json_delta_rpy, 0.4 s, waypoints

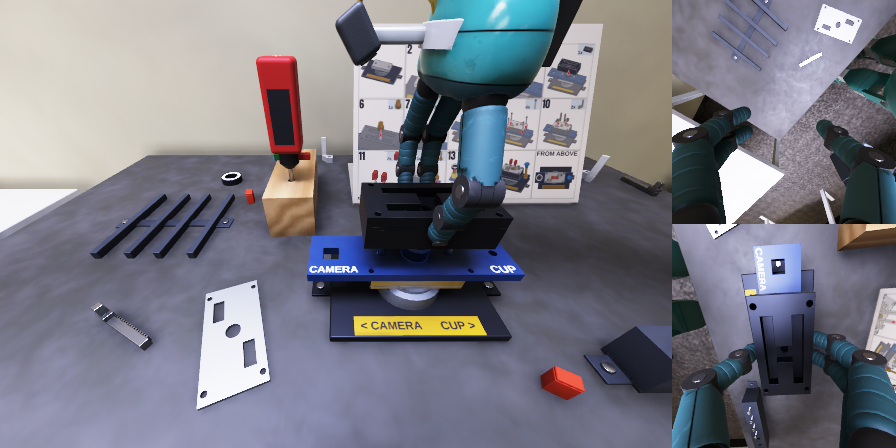R 369 -83 123, 2 0 -100, 100 -1 2, 52, tips 0 -35 145, 12 34 146, -12 35 147. L 331 327 275, 0 -1 -100, -82 -57 1, 72, tips 0 45 145, 12 -44 147, -12 -43 147. Base. Head 0 38. Camera 195 0 234, 79 0 -61, 0 -100 0

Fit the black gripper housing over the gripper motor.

{"right": {"position": {"x": -0.9, "y": -0.9, "z": -5.0}, "rotation": {"roll": 0.2, "pitch": 0.0, "yaw": -0.1}, "grip": 0.30, "thumb": {"thumb_x": 0.0, "thumb_y": 23.0, "thumb_z": -6.0}, "index": {"index_x": 0.0, "index_y": -18.9, "index_z": -4.0}, "middle": {"middle_x": 0.0, "middle_y": -18.9, "middle_z": -4.0}}, "left": {"position": {"x": -0.5, "y": -0.1, "z": 0.4}, "thumb": {"thumb_x": 0.0, "thumb_y": 0.6, "thumb_z": 0.0}, "index": {"index_x": 0.0, "index_y": -0.5, "index_z": -0.1}, "middle": {"middle_x": 0.0, "middle_y": -0.1, "middle_z": 0.0}}, "base": {"forward": 0.1, "left": 0.4, "turn_left": 0.0}, "head": {"pan": -0.2, "tilt": -0.4}}
